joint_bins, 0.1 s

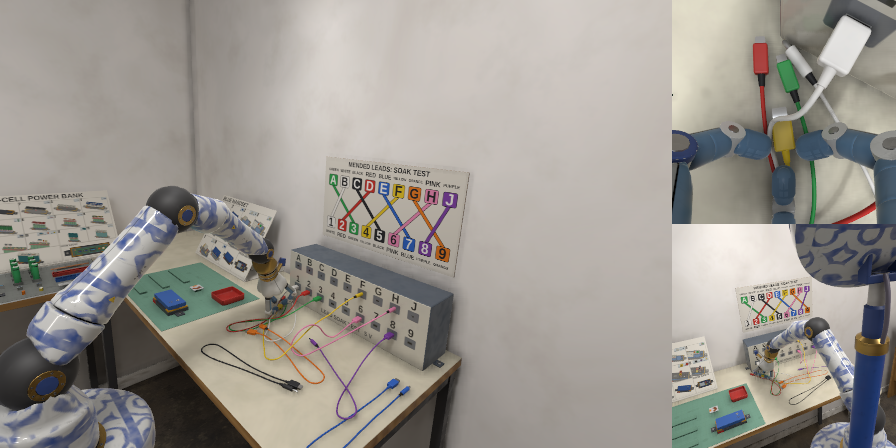R joints -7 40 9 87 -1 27 105, 672 171 15, 41 20 -89, 2 -98 -21, 21, tips 0 -19 132, 15 9 132, -17 9 133. Torso joints 425. Base. Camera 30 -677 561, 70 67 -24, 70 -71 6

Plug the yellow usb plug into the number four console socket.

128 126 128 129 128 129 128 37 128 128 128 128 128 128 128 128 128 128 128 128 128
